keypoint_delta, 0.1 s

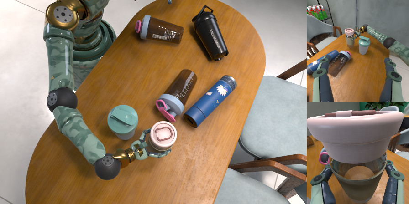R 51 668 179, 83 26 50, 51 2 -86, 68, tips 0 -39 97, 0 40 97. L 20 485 542, -8 37 -93, -100 1 9, 83, tips 0 50 96, 0 -49 97. Camera 794, 4 91 41, 100 -4 0

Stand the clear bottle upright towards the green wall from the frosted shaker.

R500528501507496489494492516t500540491i500444478 L500500500500500500500500500
